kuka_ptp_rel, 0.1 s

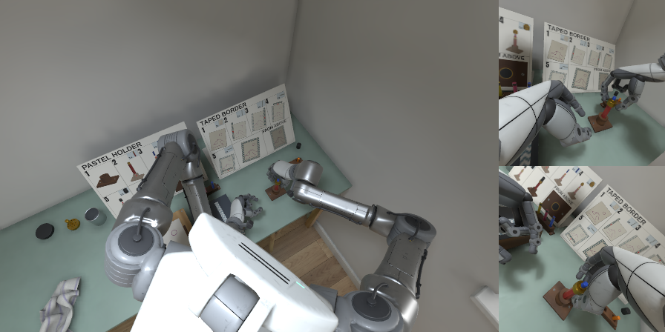R joints 48 38 -75 109 39 -49 25, 552 -3 110, 0 -1 -100, 48 88 -1, 31, tips 15 27 134, 26 74 135, 6 74 135, -11 44 71. L joints 67 25 -140 124 -13 -106 -150, 431 52 112, 49 -58 -64, -76 -64 0, 13, tips 15 -30 134, 17 -71 136, 7 -47 80, -11 -43 71. Torso joints 822. Base. Camera 57 -23 1139, 46 13 -88, 28 -96 0

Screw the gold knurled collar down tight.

R: PTP_REL {A1 5.10, A2 0.04, A3 -3.33, A4 -2.37, A5 14.03, A6 2.77, A7 -15.69}
R: GRIP(30.5)
L: GRIP(13.0)
